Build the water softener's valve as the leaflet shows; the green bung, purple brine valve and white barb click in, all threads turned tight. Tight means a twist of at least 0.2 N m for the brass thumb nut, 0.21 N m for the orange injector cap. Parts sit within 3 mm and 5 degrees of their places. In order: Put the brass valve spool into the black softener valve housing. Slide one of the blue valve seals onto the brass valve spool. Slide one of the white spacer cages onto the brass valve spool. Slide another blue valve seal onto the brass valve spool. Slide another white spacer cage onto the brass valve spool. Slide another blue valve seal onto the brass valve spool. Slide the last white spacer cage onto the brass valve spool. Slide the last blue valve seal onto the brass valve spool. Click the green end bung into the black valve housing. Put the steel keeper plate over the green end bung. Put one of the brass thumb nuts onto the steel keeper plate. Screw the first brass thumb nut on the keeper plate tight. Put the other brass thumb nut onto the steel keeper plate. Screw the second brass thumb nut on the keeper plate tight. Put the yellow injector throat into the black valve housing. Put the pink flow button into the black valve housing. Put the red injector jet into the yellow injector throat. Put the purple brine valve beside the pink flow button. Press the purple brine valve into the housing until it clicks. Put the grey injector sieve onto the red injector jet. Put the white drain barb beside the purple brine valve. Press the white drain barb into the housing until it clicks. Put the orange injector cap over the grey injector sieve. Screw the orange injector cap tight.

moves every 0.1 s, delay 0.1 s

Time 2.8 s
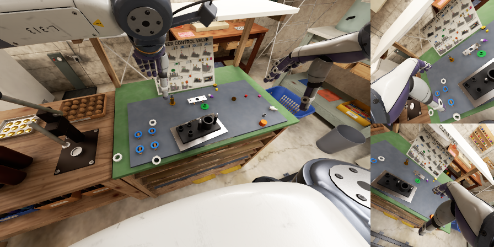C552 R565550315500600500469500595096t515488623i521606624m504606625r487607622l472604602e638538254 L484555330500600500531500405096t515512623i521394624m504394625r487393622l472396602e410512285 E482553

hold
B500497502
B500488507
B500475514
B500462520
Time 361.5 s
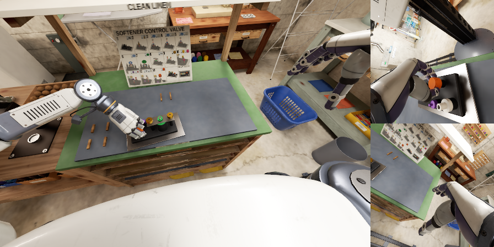C556 R575549308500600500481500598096t515488623i521606624m504606625r487607622l472604602e640537239 L451617316527594521440500580023t516473624i523434625m505435625r490460562l479460556e372565266 E489557

L499500502500562500500t502468487i498517494m501515493r500500497l500500498e537492551
L500500503500562501500t502470489i499515495m501513494l500499498
L500500502499549501500t501473490i499513496m500512495r500499498l500499498
L500499501499527501500t501474491i499512496m500511495r500499498l500499498
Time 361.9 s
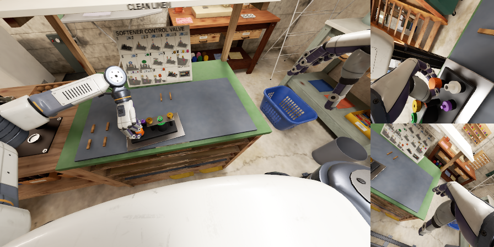C556 R575549308500600500481500598096t515488623i521606624m504606625r487607622l472604602e639537239 L451617317535594494518500598024t516473624i524435625m506435625r490460559l479460553e385564285 E489557

L500500499500509501500t500476492i498511497m500510496
Lt500478493m500509496r499499499l500499499
hold
L500500499500499501500t500483496i499508498m500507498
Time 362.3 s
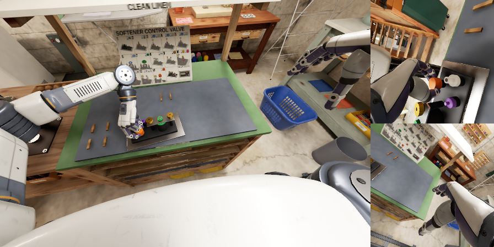C556 R575549308500600500481500598096t515488623i521606624m504606625r487607622l472604602e640537239 L451617317533594489532500595024t516474624i524435625m506435625r490459557l478458551e390564289 E489557

L499500499500495501500t500494499i500503499m500502499r501500500e496497497
L499500498501487501500t500501500i500499500m500499500l500501500
L500500497501470501500t500503500i500497500m500497500
L500500496500453500500t500504500i500495500m500495500e470502468
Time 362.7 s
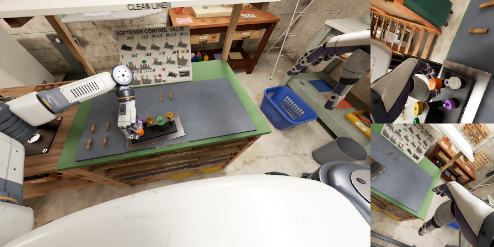C556 R575549308500600500481500598096t515488623i521606624m504606625r487607622l472604602e639537239 L451617317533594491525500597027t516475625i524434625m506434625r491458557l478458551e388564288 E489557

L500500496500443500500t500505500i500493500m500494500r499500503l501501504e463500457
L500500496500440500500t500503500i500496500r499501504l501501503e463499451
L502500497500440500500t500501500r499501507l501501506e467498450
L503500498500440500500t500499500r500501505l500501504
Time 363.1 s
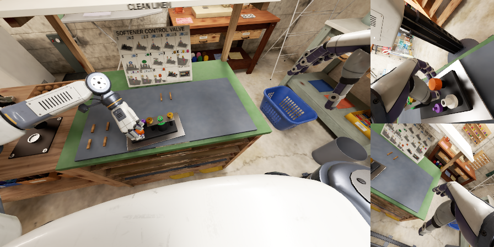C556 R575549308500600500481500598096t515488623i521606624m504606625r487607622l472604602e640537239 L451617316529594517448500586038t515481624i524427625m506428625r490459560l479460554e376564274 E489557

L503500498501443500500r500500504l500501504
L503499499501446500500r500500502l500500502e482489462
L503499499501462499500r500500502
L502499500501481498500
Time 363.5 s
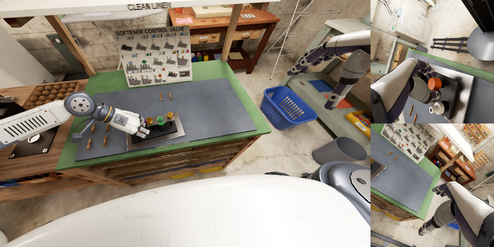C556 R575549308500600500481500598096t515488623i521606624m504606625r487607622l472604602e640537239 L452617316508594532404499528037t516480624i524427625m506427625r490460565l478461559e367562257 E489557

hold
hold
L500500500500500500500
L500499500
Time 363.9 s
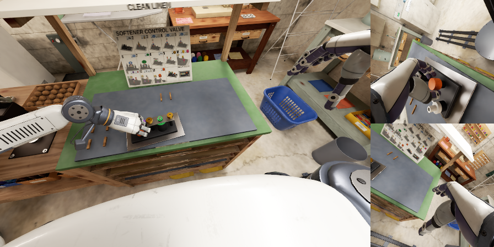C556 R575549308500600500481500598096t515488623i521606624m504606625r487607622l472604602e640537239 L452617316507594533402500519037t516480624i524427625m506427625r490460566l479461559e365561254 E489557

hold
Lt499495500i500505500m500505500
hold
L500500500500501500500t500495500i500505500m500505500
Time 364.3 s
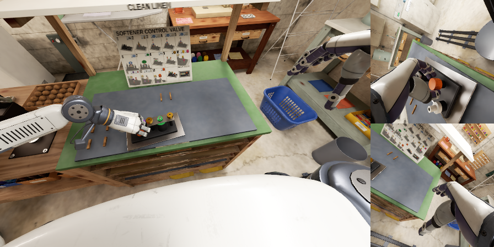C556 R575549308500600500481500598096t515488623i521606624m504606625r487607622l472604602e640537239 L452617316507594533402500519033t515477625i524430625m506430625r490460566l479461559e365561254 E489557

L500500500t500501500i500505500m500505500
L500500500500501500500t500497499i499501500m500501500
L500500500500502500500t501484496i499506498m500505498r500500498l500500499
L499500501500509500500t503469490i498512496m499511495r500500497l501500497
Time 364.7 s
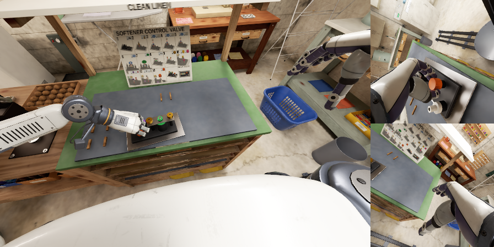C556 R575549308500600500481500598096t515488623i521606624m504606625r487607622l472604602e640537239 L452617316507594533402500520028t515476624i524434625m506433625r490460566l479461559e366561254 E489557

L499500501500528500500t504461484i498517494m499517492e508513516
L498500501500547500500t504463485r500500497
L498500501500558500500t503464484i497519493m500518492r500500497l501500498
L498500502500561500500l500500498
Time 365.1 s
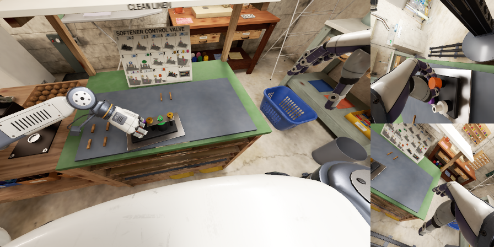C556 R575549308500600500481500598096t515488623i521606624m504606625r487607622l472604602e640537240 L451617317517594530414500551023t516472624i524434625m505434625r490460563l479461556e368564260 E489557

L498500502499562500500t501465485m500517493r500500497l500500498e533500553
L498500502499562500500t498467486m500515493l500500498e536492553
L498500502499562500500t495469488i499519494r500499497l500499498
L498500501499558501500t491472490i499519494m500512494l500499498
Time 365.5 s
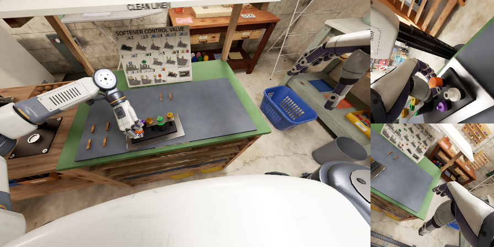C556 R575549308500600500481500598096t515488623i521606624m504606625r487607622l472604602e639537239 L451617317534594508478499598022t523471623i522432625m505436625r490460560l479461554e380565278 E489557

L500500501499537501500t488475491i499516495r500499498
L502501500499516501500t485479492i498512496m501511494r500499498l500499499
Lt483483494i499508497m501510495l500499499
Lt483486495i499507498m502510496r499499499
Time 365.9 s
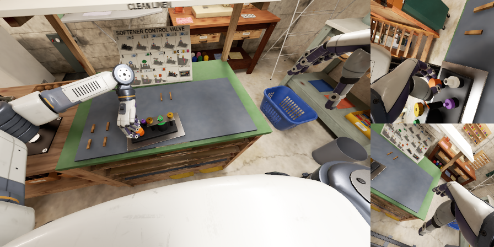C556 R575549308500600500481500598096t515488623i521606624m504606625r487607622l472604602e640537239 L450617317532594489530500595017t525468623i524437624m505434625r490459557l478459552e390564289 E489557

Lt487486495m500512495
L505500498500498499500t493493498i499502499m500506498
L505500497500493499500t501500500i500499500m499500500r501500500
L505500497500481499500t501502500i500497500m500498500e489498490
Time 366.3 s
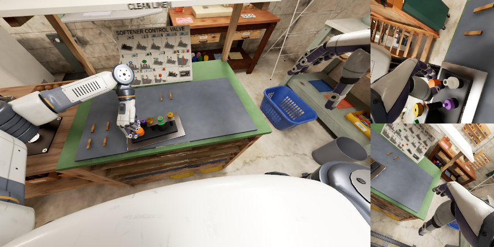C556 R575549308500600500481500598096t515488623i521606624m504606625r487607622l472604602e640537239 L450617317533594490529500596019t524469623i524438624m506433625r490458556l478459551e390564289 E489557

L504501496500467500500t500504500i500495500m500496500
L503501496500457500500t495507501i500493501m500493500r500501502l500501502
L502501496500453500500t491508501i499492501m500495500r499501504l500501503
L501500497500453500500t489508501i500494501m501498500l500501503e471500462
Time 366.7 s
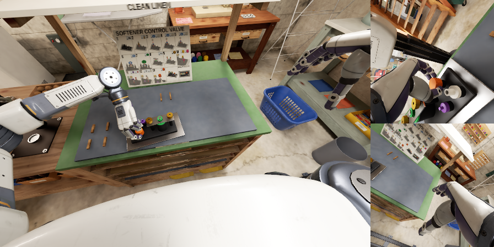C556 R575549308500600500481500598096t515488623i521606624m504606625r487607622l472604602e639537239 L451617316534594505484500599031t524475624i524431625m505428625r491459557l478459552e382565282 E489557

L501500497500453500500t490505500i500498500r500501506l501501505
L501500498500464499500t496501500
L501500499500481499500t500499500r500500504l501501504
Lr500500502l500500502
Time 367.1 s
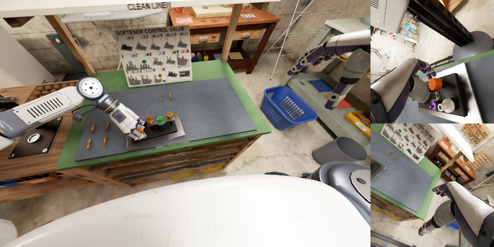C556 R575549308500600500481500598096t515488623i521606624m504606625r487607622l472604602e640537240 L451617316526594521437500578039t514481624i524427625m506427625r490460563l479461557e372565268 E489557

Lt501499500r500500502l500500502
L500500500500500500500
hold
hold
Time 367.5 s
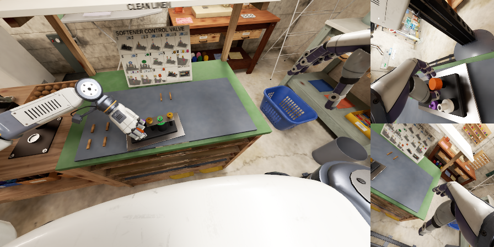C556 R575549308500600500481500598096t515488623i521606624m504606625r487607622l472604602e640537239 L451617316526594522434500575038t515480624i524427625m506427625r490460566l479461560e372565267 E489557

Lt500493500i500504500m500505500
L500500501500501500500t500490500
Lt500496500i500504500m500505500
L500500500500501500500t500502500i500504500m500505500
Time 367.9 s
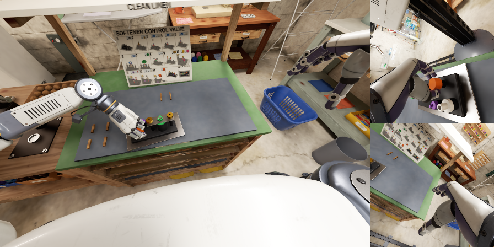C556 R575549308500600500481500598096t515488623i521606624m504606625r487607622l472604602e640537239 L451617316526594522434500575029t515475625i524431625m506431625r490460566l479461560e372565267 E489557

L500500499500502500500i500504500m500504500
L500500499500506500500t500499500i500502500m500501500
L499500501500521500500t501484497i499505499m500506498r500500499l500500499e511498519
L498500503500537500500t502475493i499508497m499510495r500500497l500500497
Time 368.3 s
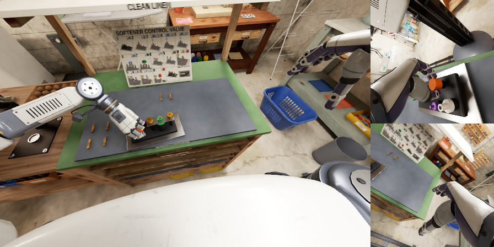C556 R575549308500600500481500598096t515488623i521606624m504606625r487607622l472604602e639537240 L451617316527594521439500579028t515477625i524434625m506434626r490460566l479461560e372565268 E489557

L499500504500547500500t502479494i499507498m499509496l501500497
L500501503500549500500t500477493i499510497m500511495r500500497
L500500502500550500500t497476492i498512496m500513494r500500497l501499498e532498537
L500500502500548501500t493473490i498515495m500515493l500500498
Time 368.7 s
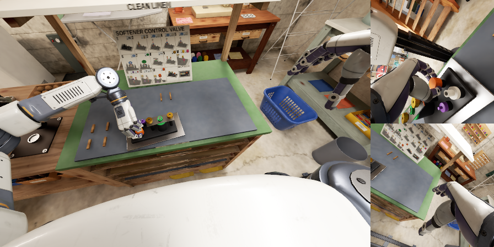C556 R575549308500600500481500598096t515488623i521606624m504606625r487607622l472604602e640537239 L451617317535594502495500600023t523472624i524434625m505435625r491460563l479461557e381565280 E489557

L501501501499532501500t491470488i498516494m500517491r500500497l500500498
L502501500t490468486i498516494m500519490r500500497l500500498
Lt489469487l500499498
Lt488470487r500499498l500499498
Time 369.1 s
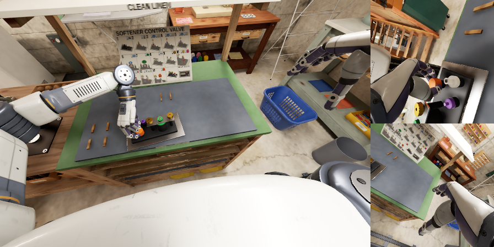C556 R575549308500600500481500598096t515488623i521606624m504606625r487607622l472604602e640537239 L450617317532594489531500595019t525469623i523436624m505435625r491460559l479460554e389564289 E489557

Lt487471488i498515495r499499498l500499498
Lt495485496i499508498m501510496r500500499l500500499
Lt501500500i500499500m500501500r500501501l500501501
Lt500502500i500498500m500498500
Lt499504500i500496500m500496500
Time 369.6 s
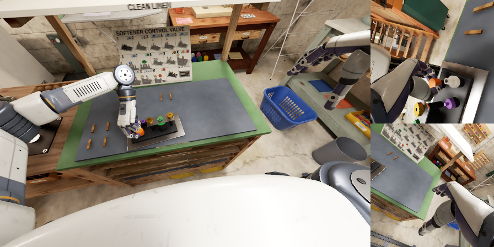C556 R575549308500600500481500598096t515488623i521606624m504606625r487607622l472604602e640537239 L451617317532594489531500595020t526470623i523435625m504435626r490460558l479460552e390564289 E489557

Lt495506500i500494500m500493499r500500502l500500502
Lt491507501i500493501m501494500l500500503
Lt489507501i500496501r500499504l500500503
Lt493503501m502499500r500499504l500500503
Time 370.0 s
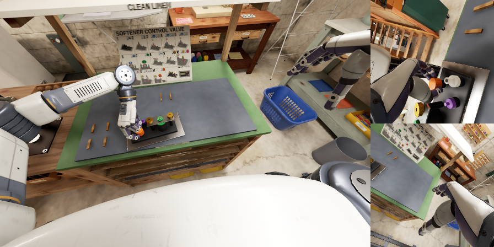C556 R575549308500600500481500598096t515488623i521606624m504606625r487607622l472604602e640537239 L451617317532594489531500595033t522477623i523429625m504428625r491460560l478460555e390565289 E489557

L500500500500497500500
L500500499500491500500l500500502
L500495499500490500500r499500502
L499485499e494490497
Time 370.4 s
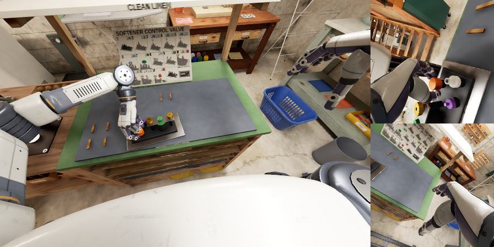C556 R575549308500600500481500598096t515488623i521606624m504606625r487607622l472604602e639537239 L451617317533594490527500596038t515480624i523427626m506427625r491459564l478460558e389565289 E489557

Re500499499 L500475495501499502500r500500502l501500501e495479500
L500467487502501505500e494470499
L500462475503503510500e493458498
L500457462503505515500e494446496
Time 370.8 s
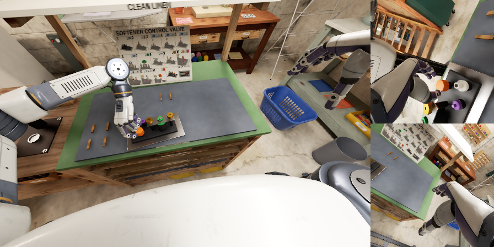C556 R575549308500600500481500598096t515488623i521606624m504606625r487607622l472604602e640537239 L451609314531595493522500597037t515480624i523427626m506427625r490460566l479460559e387558287 E489557

L500457456504505517500e499444496
L500461456504505516500e501454495
L499471464503504513500e504469497
L499480474502503510500e504477498
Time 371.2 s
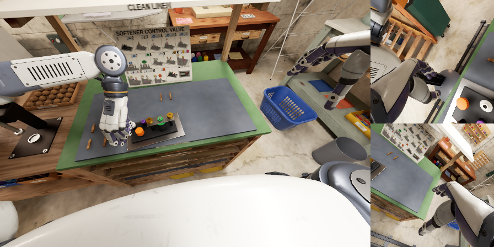C556 R575549308500600500481500598096t515488623i521606624m504606625r487607622l472604602e639537239 L450593299510599498529499596037t515480624i523427626m506427625r490460566l479460559e386538286 E489557

L499488485501502506500e504482499
L500495493500501503500
hold
L500500500
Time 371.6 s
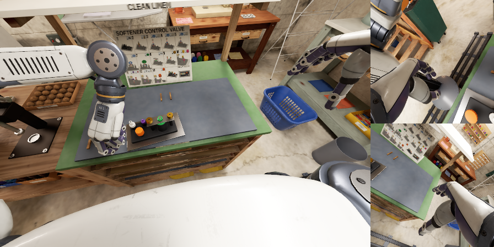C556 R575549308500600500481500598096t515488623i521606624m504606625r487607622l472604602e640537239 L449587292500600500532500595037t515480624i523427626m506427625r490460566l479460559e387531285 E489557

hold
hold
hold
hold
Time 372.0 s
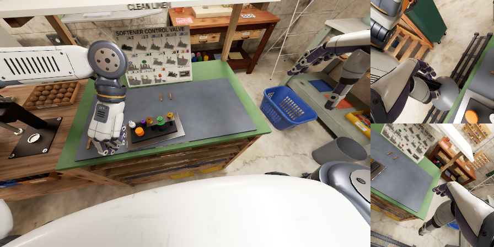C556 R575549308500600500481500598096t515488623i521606624m504606625r487607622l472604602e640537239 L449587292500600500532500595037t515480624i523427626m506427625r490460566l479460559e387531285 E489557

hold
hold
hold
hold
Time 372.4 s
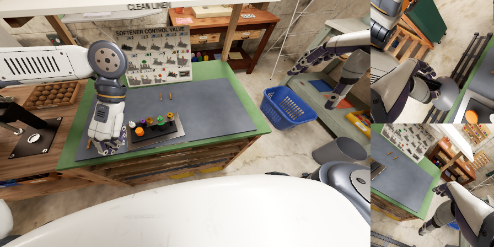C556 R575549308500600500481500598096t515488623i521606624m504606625r487607622l472604602e640537239 L449587292500600500532500595037t515480624i523427626m506427625r490460566l479460559e387531285 E489557

hold
hold
hold
hold
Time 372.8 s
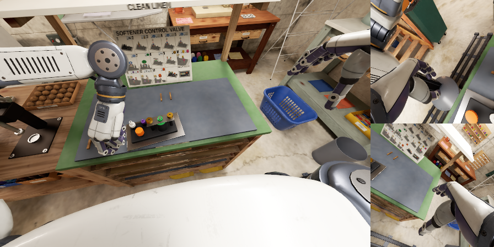C556 R575549308500600500481500598096t515488623i521606624m504606625r487607622l472604602e640537239 L449587292500600500532500595037t515480624i523427626m506427625r490460566l479460559e387531285 E489557

done
